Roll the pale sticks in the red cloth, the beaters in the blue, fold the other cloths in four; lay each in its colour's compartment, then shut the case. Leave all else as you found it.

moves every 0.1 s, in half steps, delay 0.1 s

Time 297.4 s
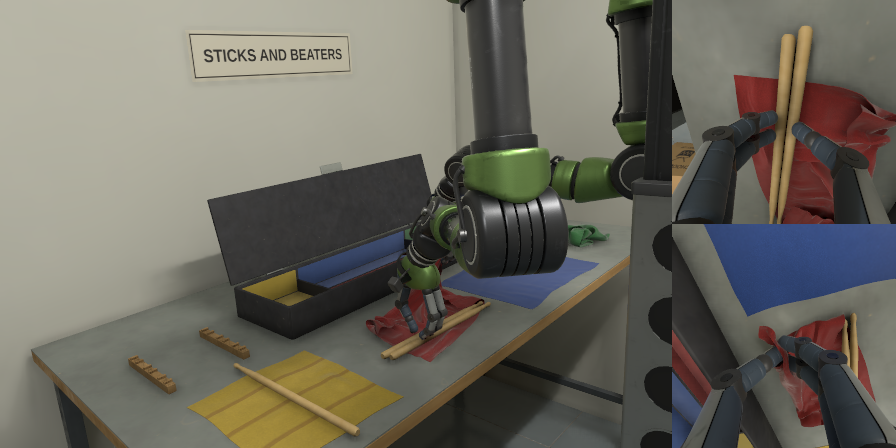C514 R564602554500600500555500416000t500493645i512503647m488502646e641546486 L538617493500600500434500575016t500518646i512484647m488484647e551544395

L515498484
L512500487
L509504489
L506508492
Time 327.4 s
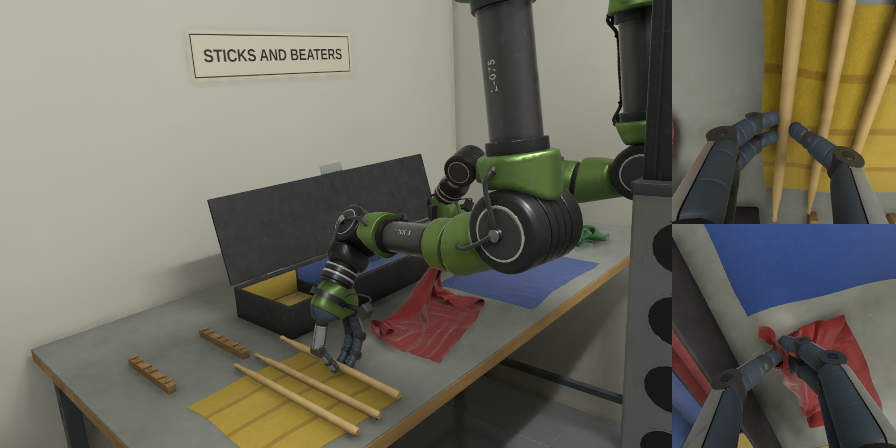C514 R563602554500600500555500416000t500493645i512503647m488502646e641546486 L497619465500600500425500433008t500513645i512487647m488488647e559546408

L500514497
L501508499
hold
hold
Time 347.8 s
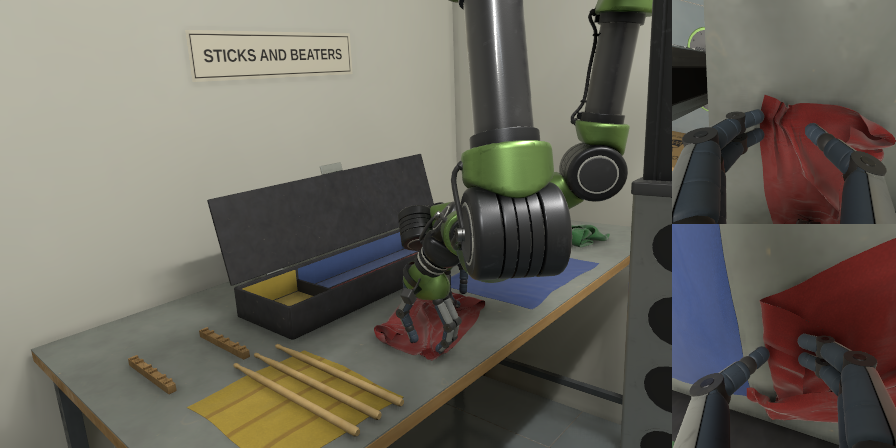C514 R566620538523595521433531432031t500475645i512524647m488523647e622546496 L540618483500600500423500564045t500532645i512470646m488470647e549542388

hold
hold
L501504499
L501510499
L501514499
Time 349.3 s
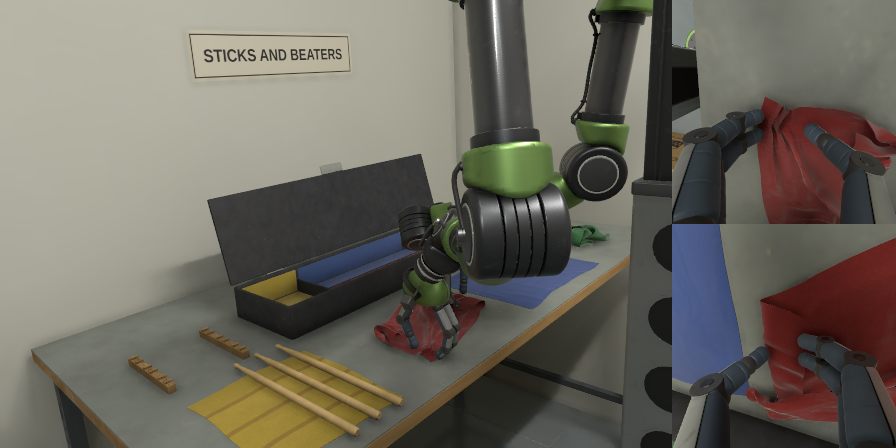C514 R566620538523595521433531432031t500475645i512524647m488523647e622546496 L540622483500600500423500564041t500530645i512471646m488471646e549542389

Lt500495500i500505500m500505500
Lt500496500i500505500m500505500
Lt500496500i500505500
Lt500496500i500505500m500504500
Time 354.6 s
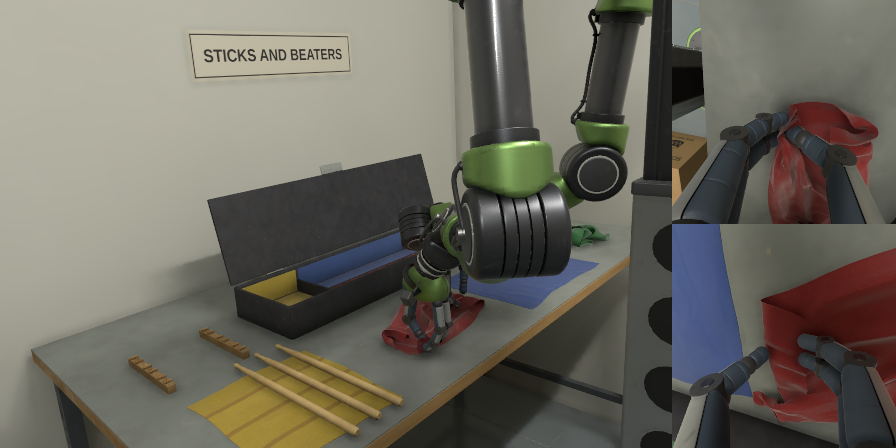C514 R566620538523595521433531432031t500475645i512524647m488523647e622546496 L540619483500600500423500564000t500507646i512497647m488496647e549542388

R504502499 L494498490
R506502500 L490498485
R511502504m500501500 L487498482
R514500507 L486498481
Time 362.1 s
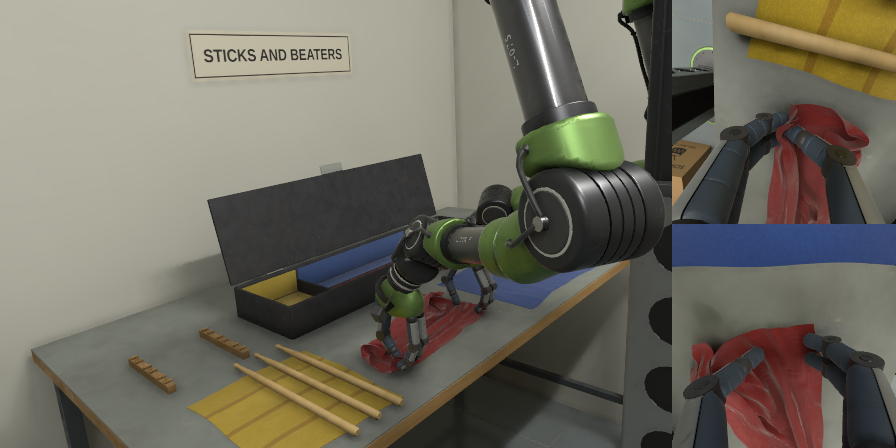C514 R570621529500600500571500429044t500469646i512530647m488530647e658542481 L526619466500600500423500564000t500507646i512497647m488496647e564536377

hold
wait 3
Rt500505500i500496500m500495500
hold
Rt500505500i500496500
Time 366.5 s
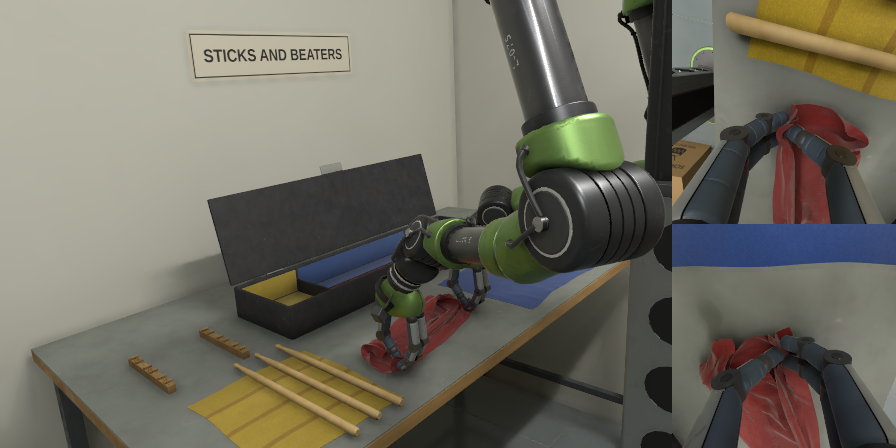C514 R570621529500600500571500429000t500493645i512505646m488504647e658542481 L526619466500600500423500564000t500507646i512497647m488496647e564536377

R500488500
hold
hold
hold
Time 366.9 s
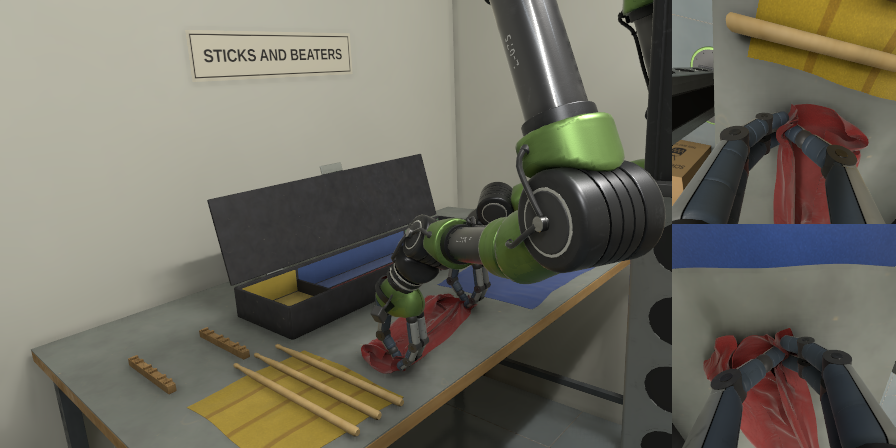C514 R570619529500600500571500429000t500493645i512505646m488504647e658542481 L526619466500600500423500564000t500507646i512497647m488496647e564536377

hold
hold
hold
hold
R500500500
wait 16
R500492503 L498492504
R500482506 L494482511500502500500
R499466511500502500500 L488468519500504500500
R499456517 L483458526500506500500
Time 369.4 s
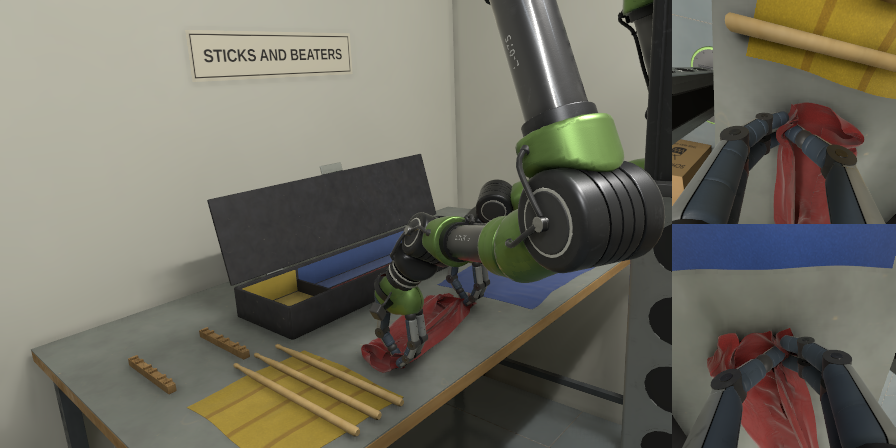C514 R570617530500600500571500429000t500493645i512505646m488504647e658542481 L525616468500600500424500565000t500507646i512497647m488496647e565537378

R499452520 L480454529500506500500
R500450521500502500500 L481452530500506500500
R499450520500504500500 L480452529500506500500
R499448520 L480450531500508500500
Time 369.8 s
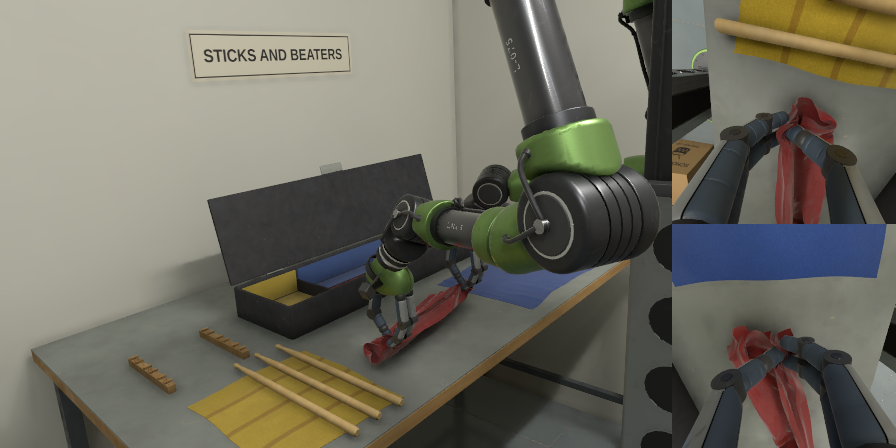C514 R570608534500600500570500428000t500493645i512505646m488504647e657542480 L521608473500600500426500567000t500507646i512497647m488496647e565538382

R497446521 L477448531
R494444524500502500500 L477446534500506500500
R488442526 L472444535
R481442530 L469442538500504500500
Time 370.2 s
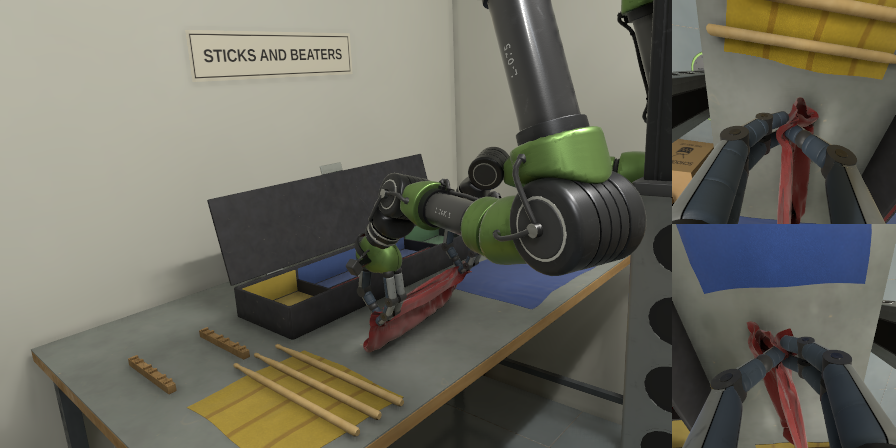C514 R569599538500600500569500427000t500493645i512505646m488504647e655543480 L517599478500600500429500570000t500507646i512497647m488496647e565540387

R477440531 L465438539500504500500
R475440533 L464438540
R474438534 L464438540500504500500
R474438534 L464438540
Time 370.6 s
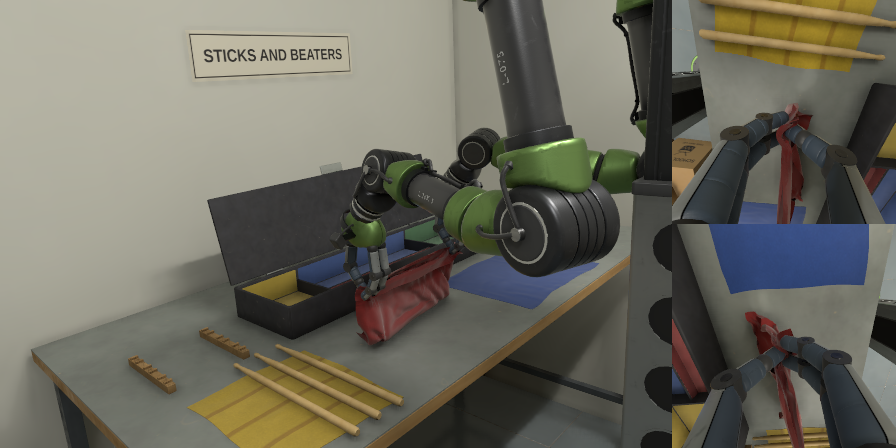C514 R565589543500600500569500427000t500493645i512505646m488504647e648545483 L511589485500600500430500571000t500507646i512497647m488496647e562544396

R474440534 L464438540
R474442531 L464440540499502501500
R473446532 L462444539
R471450534 L462450539500502500500
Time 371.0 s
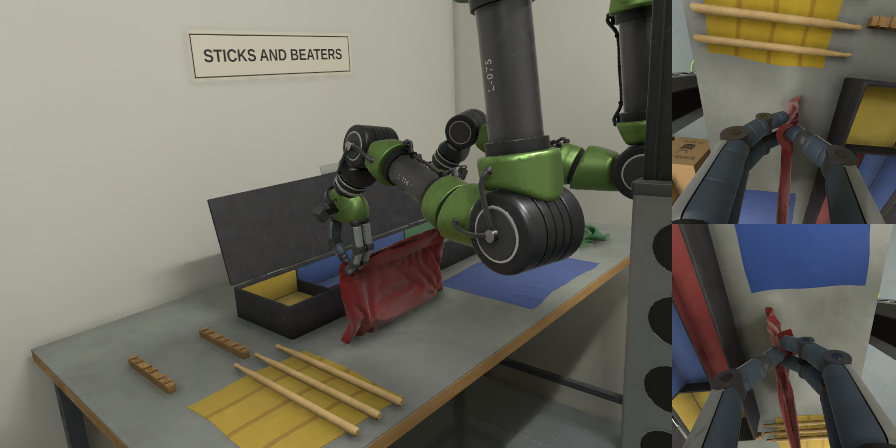C514 R560579549500600500569500427000t500493645i512505646m488504647e640546488 L505579493500600500431500572000t500507646i512497647m488496647e557546407

R470456535 L462456539
R471462534 L465464539
R471468534 L465468539
R471472534 L464470537
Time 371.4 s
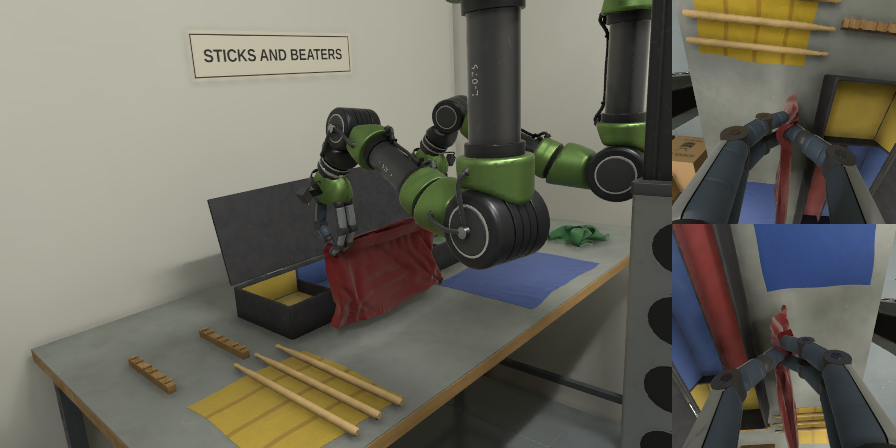C514 R555573554500600500569500427000t500493645i512505646m488504647e633547493 L499573499501600500431500573000t500507646i512497647m488496647e553547415

R470472535 L464472537
R470474532 L464474537
R474476528 L470478532
R482482522 L476482524
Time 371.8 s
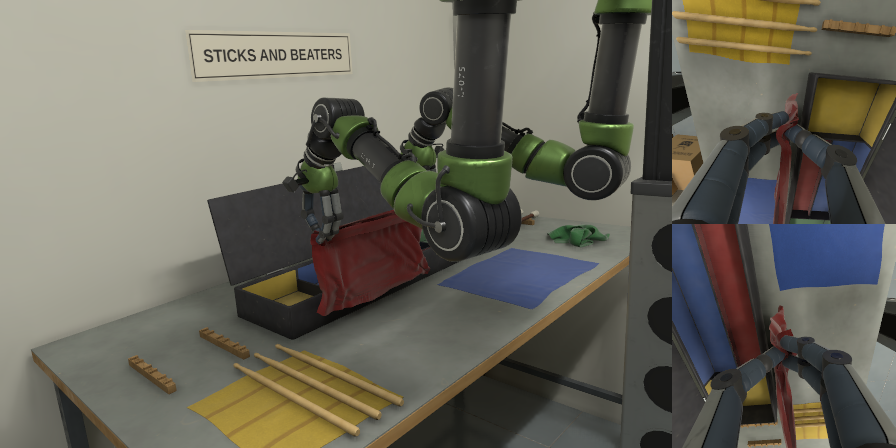C514 R549568561500600500569500427000t500493645i512505646m488504647e624546500 L492568506500600500431500573000t500507646i512497647m488496647e546546426

R491488511 L488488513
hold
L500496500
R501498499
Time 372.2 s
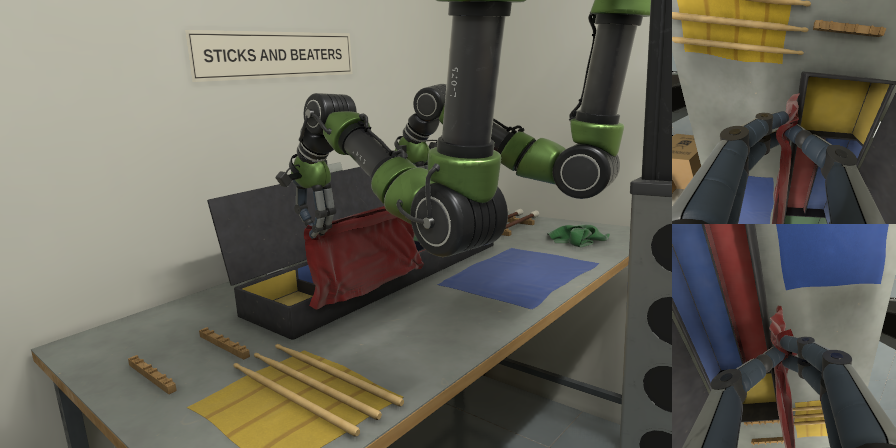C514 R547567562500600500569500427000t500493645i512505646m488504647e622546501 L490567508500600500431500573000t500507646i512497647m488496647e544546429

hold
hold
hold
hold
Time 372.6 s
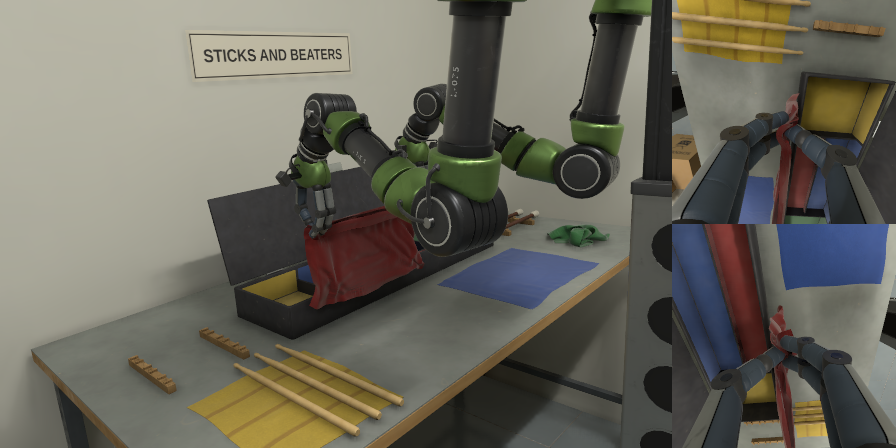C514 R547567563500600500569500427000t500493645i512505646m488504647e622546501 L490567508500600500431500573000t500507646i512497647m488496647e544546429

hold
hold
hold
hold
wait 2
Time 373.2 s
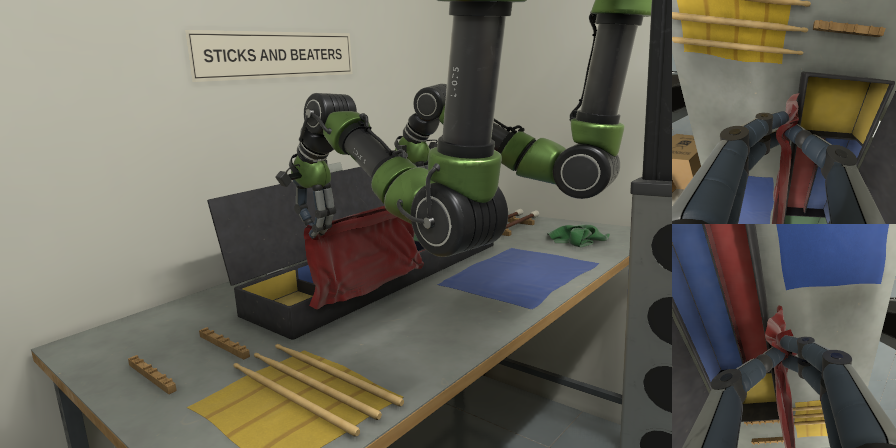C514 R547567563500600500569500427000t500493645i512505646m488504647e622546501 L490567508500600500431500573000t500507646i512497647m488496647e544546429

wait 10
R503508497 L502506496
R503516497 L503516495
R506530495 L505530493
R506540495 L506540495
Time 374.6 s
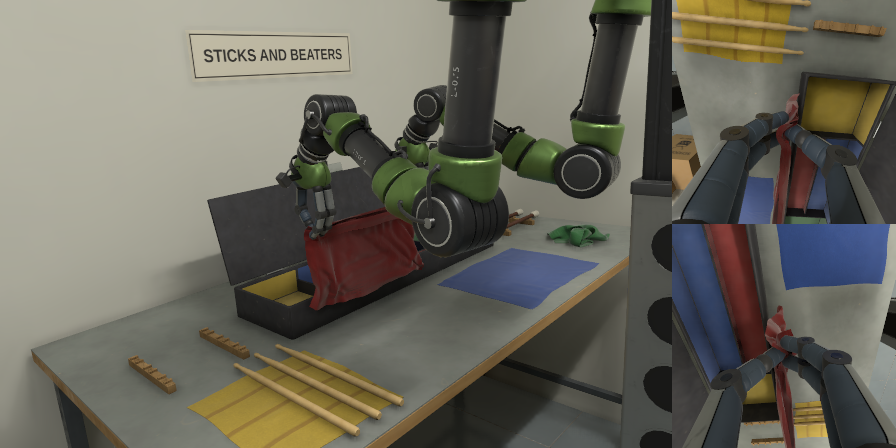C514 R547568562500600500569500427000t500493645i512505646m488504647e623546501 L490568508500600500431500573000t500507646i512497647m488496647e545546428

R507546493 L507546493
R510548494 L508548491
R513548488 L511548488
R518548484 L515548481
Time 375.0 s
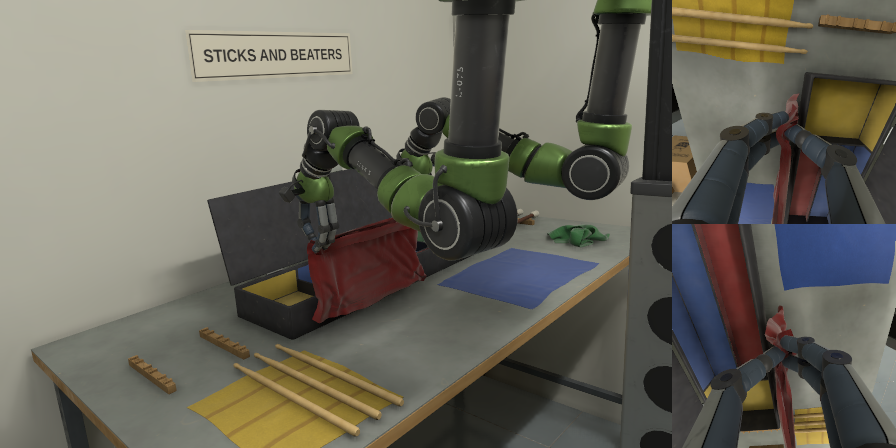C514 R548575562500600500569500427000t500493645i512505646m488504647e625547499 L491575507500600500431500573000t500507646i512497647m488496647e547547425

R523546477 L521546476
R529544472 L527544470
R530542468 L527544468
R530542468 L529542466
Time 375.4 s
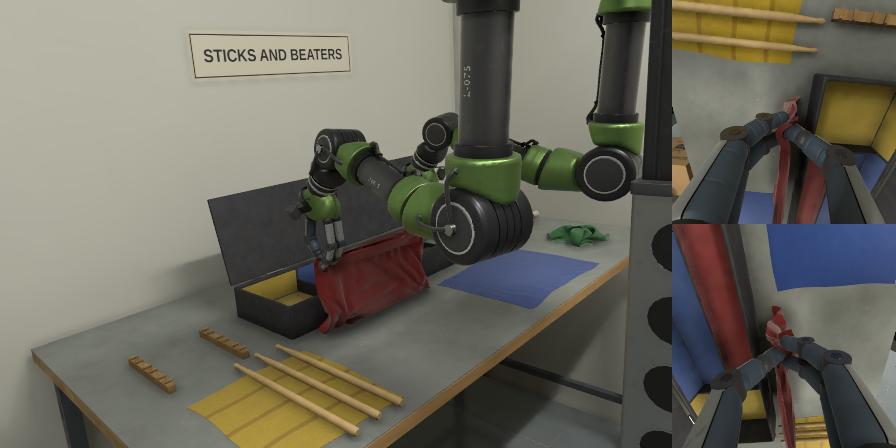C514 R552584558500600500569500427000t500493645i512505646m488504647e633547493 L495584503500600500431500573000t500507646i512497647m488496647e551547418

R530542468 L529542466
R530544468 L530542468
R530542468 L530542468
R530542468 L532542467
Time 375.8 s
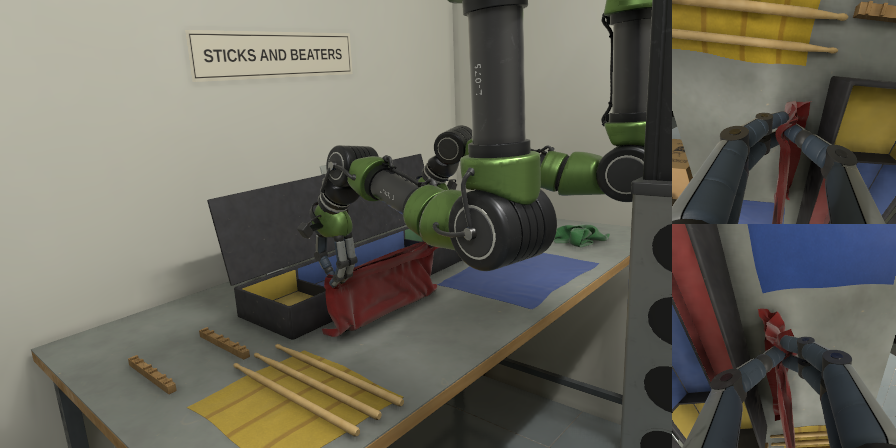C514 R557591553500600500568500427000t500493645i512505646m488504647e638547489 L499591499500600500431500573000t500507646i512497647m488496647e555547412

R533540465 L532540464
R535538464 L532538464
R535536464 L533536462
R535534464 L535534464
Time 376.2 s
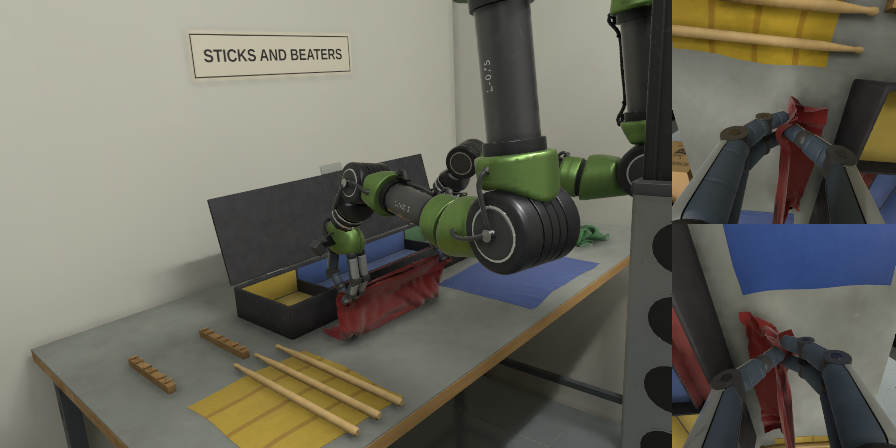C514 R562598547500600500569500427000t500493645i512505646m488504647e644546485 L504598493500600500431500573000t500507646i512497647m488496647e559546405

R536534463 L536534463
R536534463 L535534464
R535534464 L535534461
R536534463 L535534461
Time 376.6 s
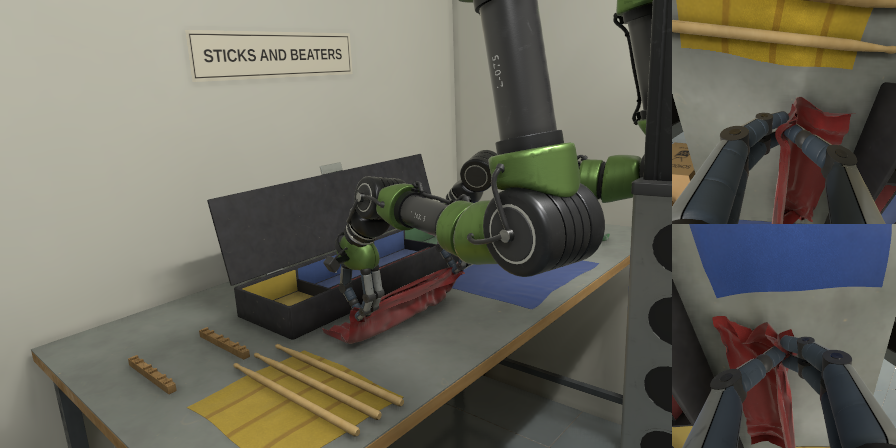C514 R568604541500600500569500427000t500493645i512505646m488504647e651544481 L510604487500600500431500573000t500507646i512497647m488496647e562544398

R536534463 L535534461
R533532462 L533534462
R535532464 L535532464
R533530465 L532530464
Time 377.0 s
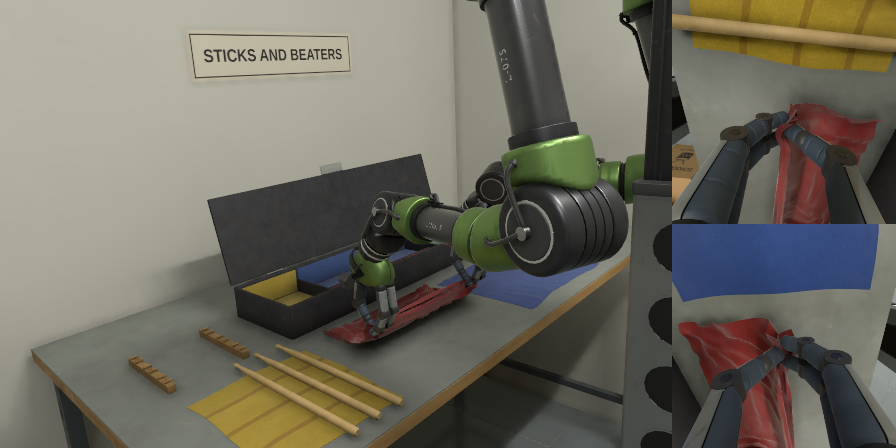C514 R574611534500600500569500427000t500493645i512505646m488504647e660541477 L517611480500600500431500573000t500507646i512497647m488496647e564541389

R530526468 L530524468
R529522469 L527522468
R527518470 L526518472
R527516473 L526516472
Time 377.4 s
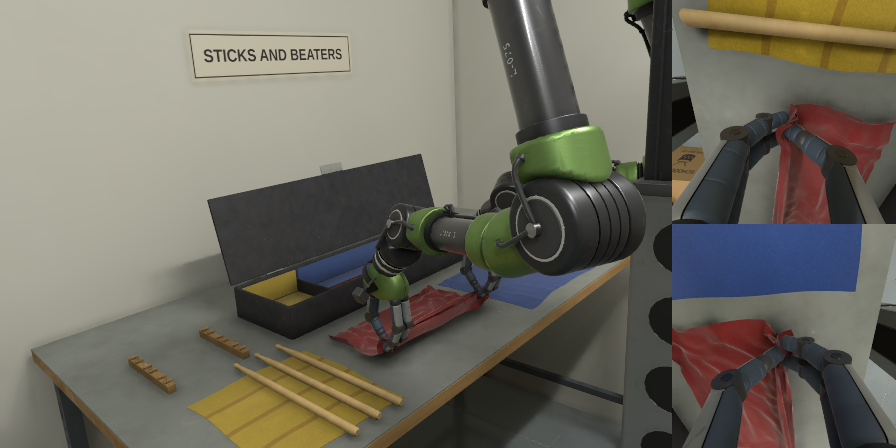C514 R579615529500600500569500427000t500493645i512505646m488504647e664539476 L521615475500600500431500573000t500507646i512497647m488496647e565539384

R526514475 L524514473
R526514475 L524514473
R523514474 L523514474
R523514477 L520514477
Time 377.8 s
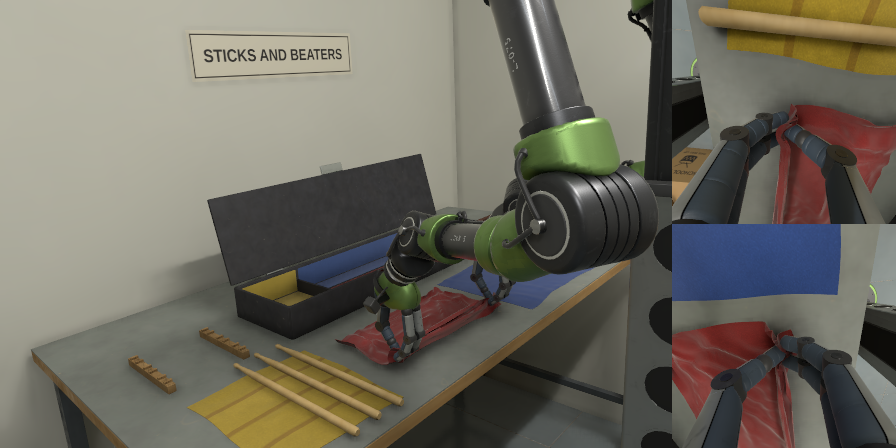C514 R583617525500600500569500427000t500493645i512505646m488504647e669537475 L526617470500600500431500573000t500507646i512497647m488496647e564537379

R517516483 L517516483
R511516488 L511516488
R507514493 L509516492
R506512495 L505512493
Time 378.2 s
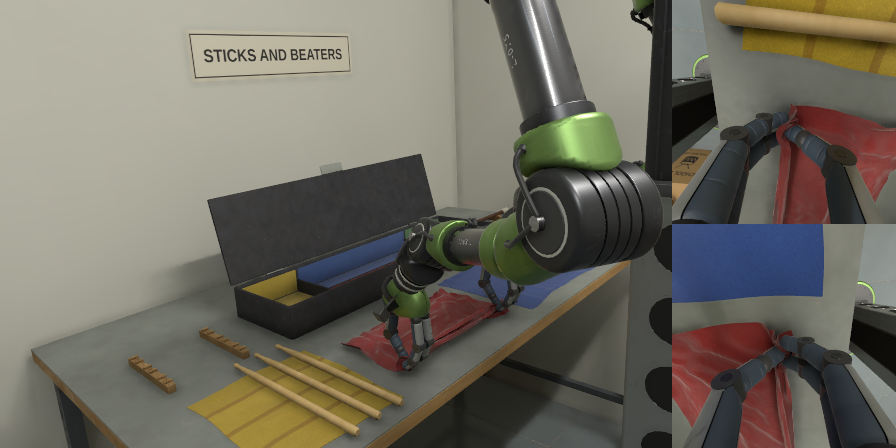C514 R586620521500600500569500427000t500493645i512505646m488504647e673536476 L529620467500600500431500573000t500507646i512497647m488496647e563536376

hold
hold
hold
L500500500
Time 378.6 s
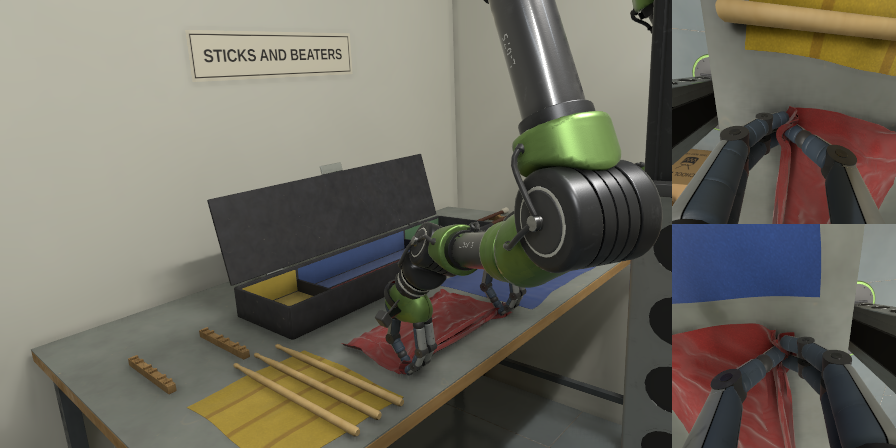C514 R587621521500600500569500427000t500493645i512505646m488504647e673535476 L529621466500600500431500573000t500507646i512497647m488496647e563536376

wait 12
R500502500 L500502500
R500504500
hold
hold
hold
hold
hold
Rt500523486i500484491m500483490 Lt500477486i500519489m500517490
Rt500500496i500505498m500505498 Lt500500496i500496498m500495498
Rt500475501i500522501m500522501 Lt500520500i500478500m500475500
Rt500469501i500529501m500528501 L500502500t500528501i500471500m500468500
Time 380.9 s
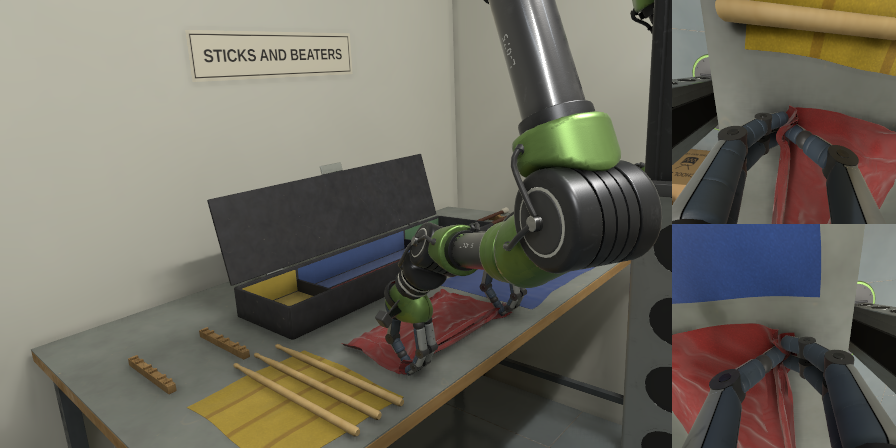C514 R587622521500600500569500427003t500489644i512509645m488509645e673535476 L529622466500600500431500573002t500510644i512492646m488491646e562536376

Rt500468501i500532501m500532501 Lt500532502i500473501m500469501
Rt500476499i500529499m500531498 Lt500523500i500473499
Rt500487499i500523498m500525497 Lt500516499i500479498m500492500
Rt500498500i500517498m500518497 Lt500510499i500482498
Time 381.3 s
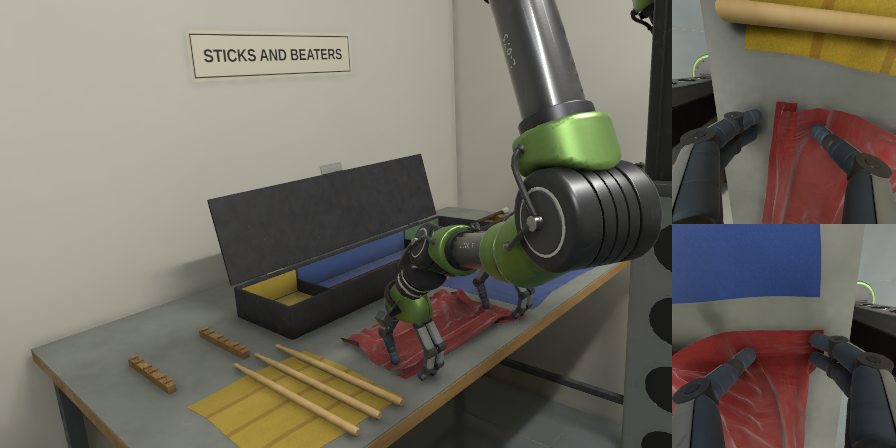C514 R587622521500600500569500427066t500457645i512540646m488540646e673535476 L529622466500600500431500573060t500541645i512464646m488462647e562536376

Rt500503501i500503500m500503500 Lt500502500i500494499
Rt500514500i500486501m500485502 Lt500496501i500504501
Rt500524496i500474499m500473500 Li500508501
Rt500531492i500470496m500469497 Lt500495500i500507501
